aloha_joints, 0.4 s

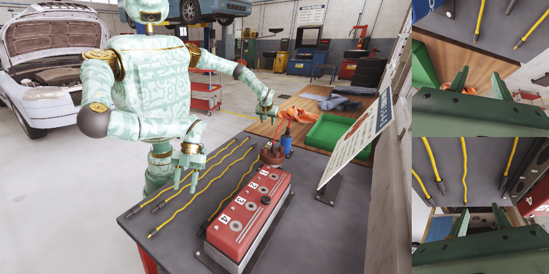R joints 74 35 -99 104 93 -124 8, 436 -240 130, 17 -48 -86, 94 34 0, 50. L joints 59 59 -76 94 88 -116 -8, 432 459 133, -4 48 -87, -99 -11 -1, 50. Torso joints 416. Base. Camera 819 -580 588, -57 68 -46, 78 63 -2
[1.030, 1.035, -1.327, 1.648, 1.536, -2.026, -0.133, 0.46, 1.283, 0.609, -1.737, 1.823, 1.630, -2.161, 0.143, 0.45, 0.416, 0.000, 0.000, 0.000]

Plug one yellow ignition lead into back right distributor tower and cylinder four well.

[0.987, 0.970, -1.331, 1.544, 1.445, -1.934, -0.199, 0.35, 1.219, 0.540, -1.693, 1.606, 1.501, -2.035, -0.046, 0.30, 0.416, 0.000, 0.000, 0.000]
